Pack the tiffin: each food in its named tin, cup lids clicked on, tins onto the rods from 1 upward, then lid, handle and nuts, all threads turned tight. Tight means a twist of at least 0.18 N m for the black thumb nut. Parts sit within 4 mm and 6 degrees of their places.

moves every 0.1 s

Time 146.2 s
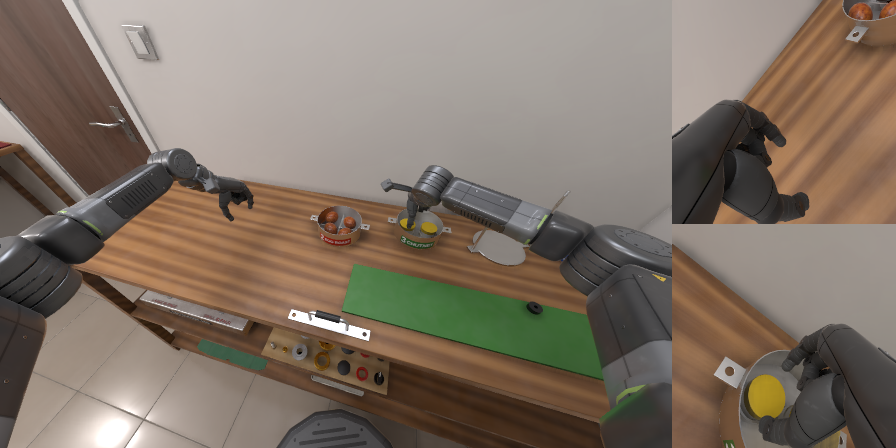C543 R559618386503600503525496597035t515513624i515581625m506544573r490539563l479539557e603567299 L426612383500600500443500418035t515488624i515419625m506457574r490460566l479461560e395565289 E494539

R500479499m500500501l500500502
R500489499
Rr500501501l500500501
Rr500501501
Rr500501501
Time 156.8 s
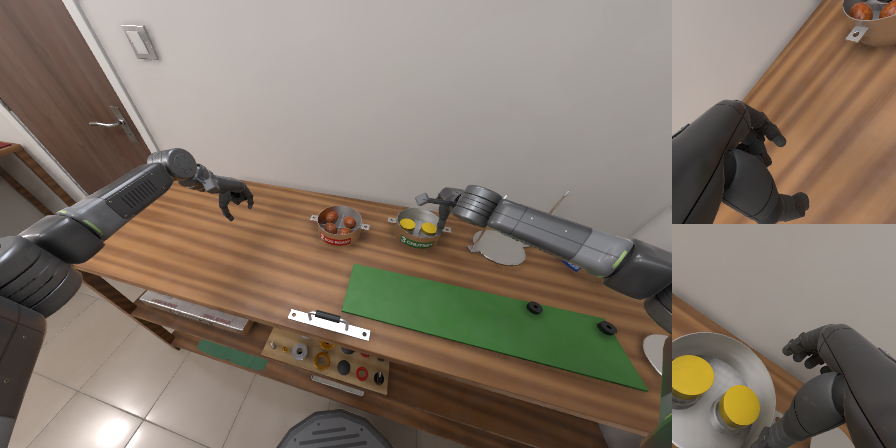C543 R579610378509596528525471592092t515492624i521598626m504599625r487598622l472594607e621567282 L426612383500600500443500418035t515488624i515419625m506457574r490460566l479461560e395565289 E494539

R523464481501509500500t500513501i500489500m500489500r500489500l501496502e513484484
R529455475501512500500i500489500m500488500r500489500l500490502
R531450473501516499500i500489500m500488500r500489500l500485502
R533449473501519499500t500503499i500489500m500488500r500488500l500487500
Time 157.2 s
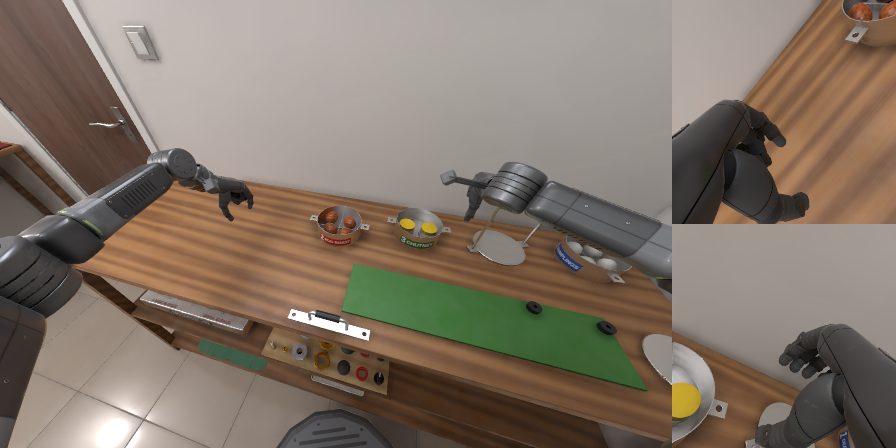C543 R592591368515595528543468584065t515504625i521584626m504584625r487584622l472581610e626560275 L426612383500600500443500418035t515488624i515419625m506457574r490460566l479461560e395565289 E494539

R535450473502521499500t500508499i500489500m500488500r500488500l500489500
R539453473502523498500t500509500i500488500m500488500r500488500
R546464476501525498500t500509500i500487500m500488500r500488500l500504500
R554477480501526498500t500511500i500492500m500489500r500494500
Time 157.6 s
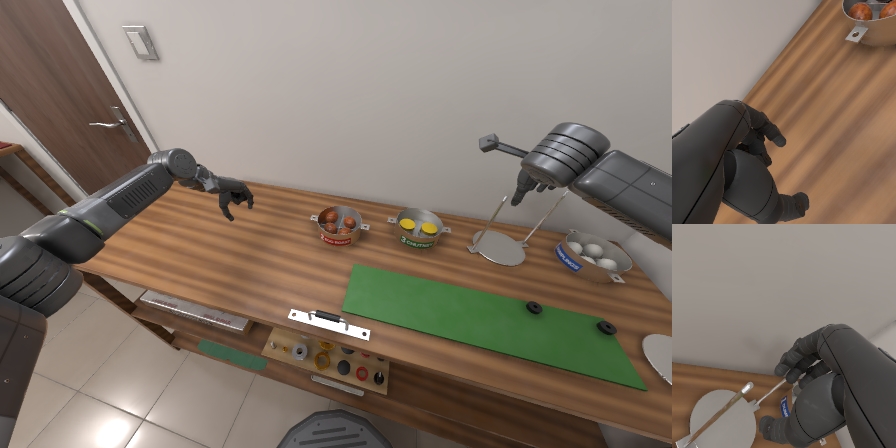C543 R611574358526594523569465564039t515514625i521568626m504569626r487569622l473577609e629556270 L426612383500600500443500418035t515488624i515419625m506457574r490460566l479461560e395565289 E494539

R559491484501526498500t500511500i500493500m500494500r500494500
R561501487501526498500t500512500m500497500e504497492
R558514493502525497500t501505499i500496499m500498499
R554525499502525497500t502518495i500490497m500495498l500499500
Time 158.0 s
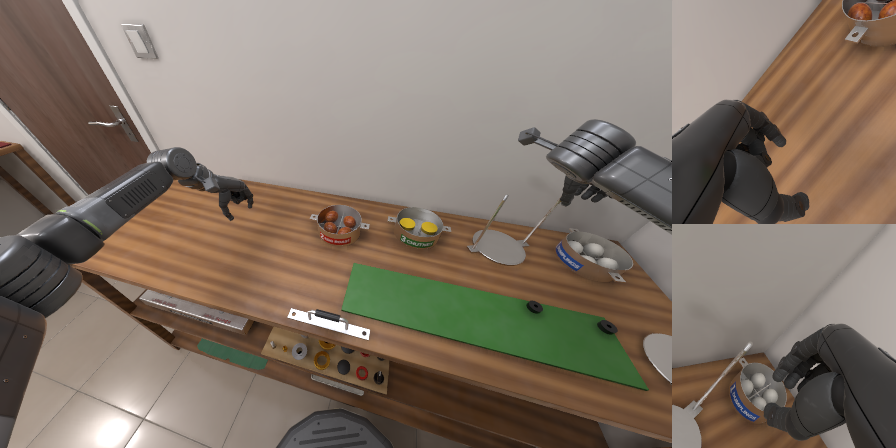C543 R637576353536592513586462533021t515526624i521562625m504563625r487565622l473580609e630555266 L426611383500600500443500418035t515488624i515419625m506457574r490460566l479461560e395565289 E494539

R549537505501523497500t500504500i500501500m499500500l500495500
R545544509500522497500t500508498i500497499m500499499l500490500
R542548511500519498500t499494502i500505501m500502501l500499500
R541549511501517498500t499497501l500492500
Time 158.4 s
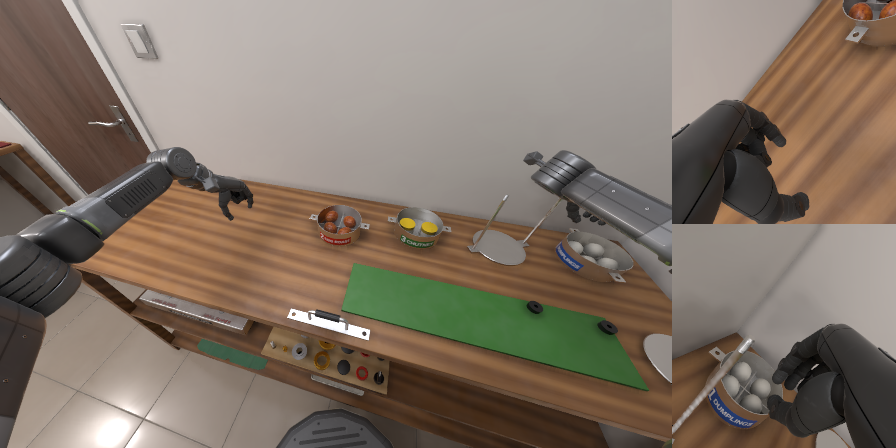C543 R657596356540592501591460505015t515532623i521561625m504562625r487564622l472574609e626560274 L426611383500600500443500418035t515488624i515419625m506457574r490460566l479461560e395565289 E494539

R539546510501514498500
R531540508500510498500m500501500
R518532505500506498500
R507525502
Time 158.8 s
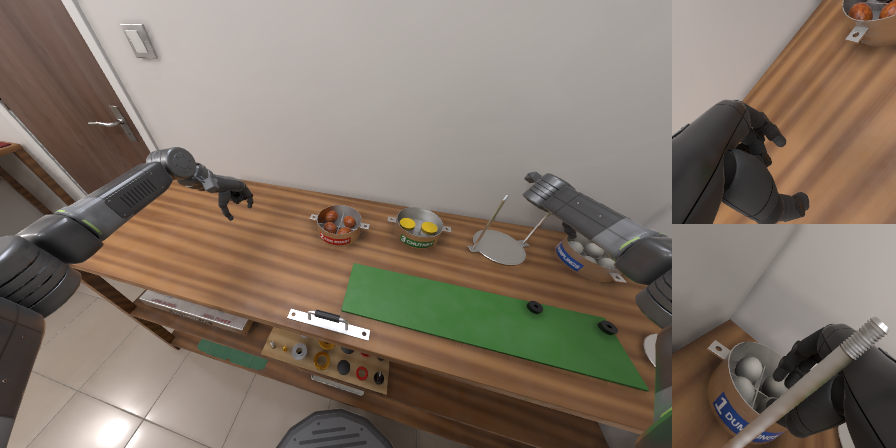C543 R669612359542591495590458492018t515530624i521563625m504564625r487564622l472566609e619567284 L426611383500600500443500418035t515488624i515419625m506457574r490460566l479461560e394565289 E494539

R500513500e495503506
hold
hold
R499500499
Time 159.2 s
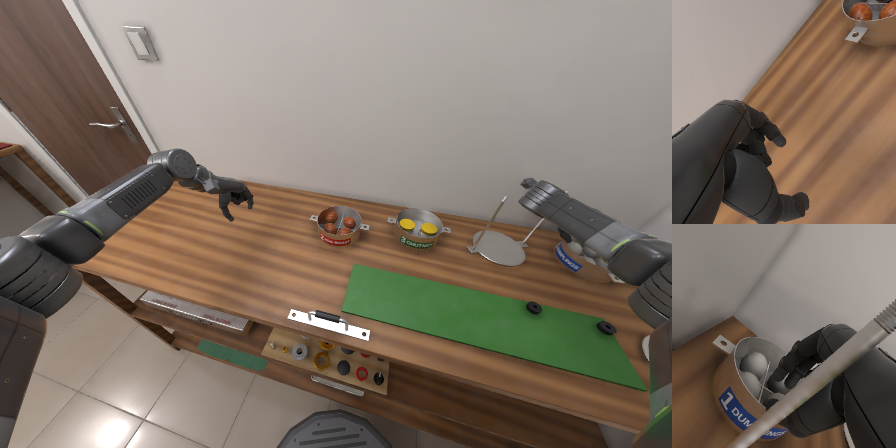C543 R669615359542590496590457492018t515530624i521563625m504564625r487564622l472566609e618568285 L426612383500600500443500418035t515488624i515419625m506457574r490460566l479461560e395565289 E494539

R499501499
R498511499501500501500
R498522499
R498526499
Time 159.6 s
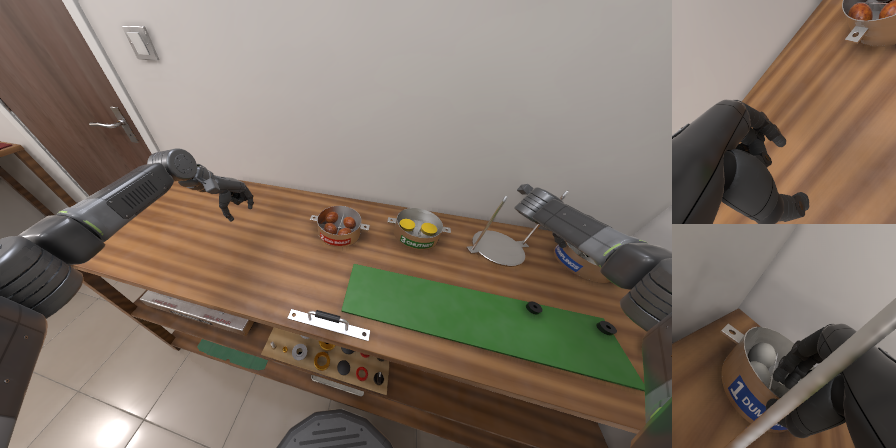C543 R669622359542591496590458492018t515530624i521563625m504564625r487564622l472566609e617570285 L426612383500600500443500418035t515488624i515419625m506457574r490460566l479461560e395565289 E494539

R498522499
R499512499
hold
hold
R499498499
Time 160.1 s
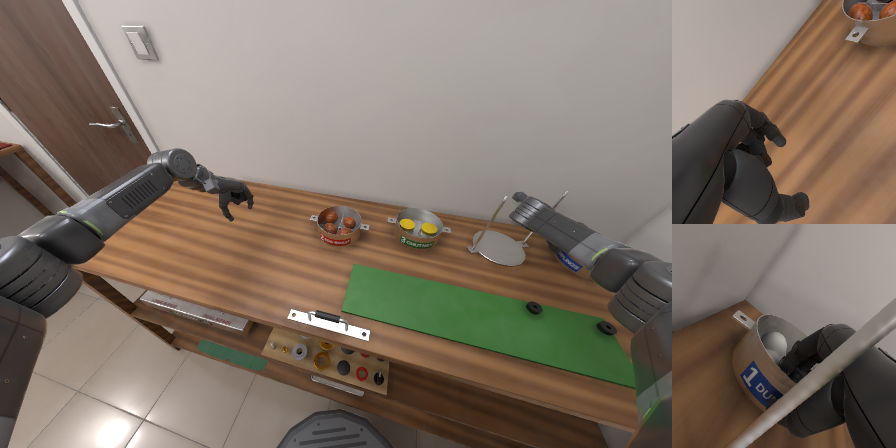C543 R669627359542591496590458492018t515530624i521563625m504564625r487564622l472566609e616573286 L426612383500600500443500418035t515488624i515419625m506457574r490460566l479461560e395565289 E494539

Rt500502500i500498500m500498500r500496500l500497500
Rt500504500i500496500m500495500r500494500l500495500
Rt500504500i500496500r500494500l500495500
Rt500504500i500496500m500495500r500494500l500501500
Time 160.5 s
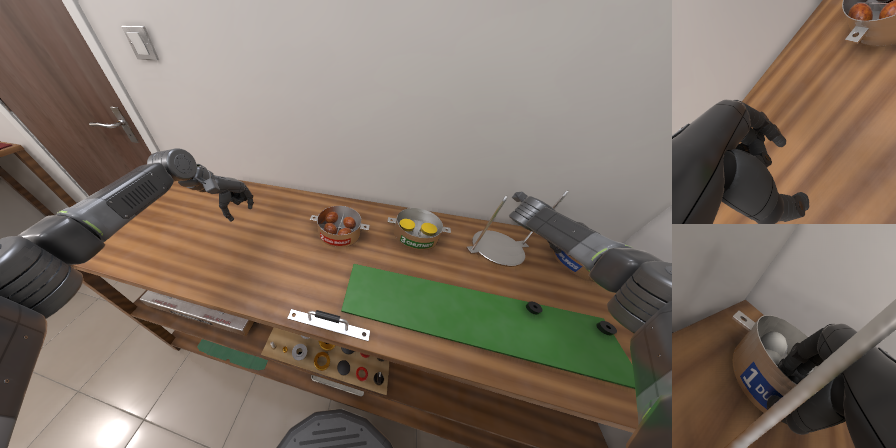C543 R669627359542591496591458492011t515534624i521560625m504559625r487558622l472562609e615573286 L426612383500600500443500418035t515488624i515419625m506457574r490460566l479461560e395565289 E494539

Rt500504500i500496500m500495500r500494500l500502500
Rt500504500i500496500m500495500r500494500
Rt500499500i500495500m500495500
Ri500495500m500495500
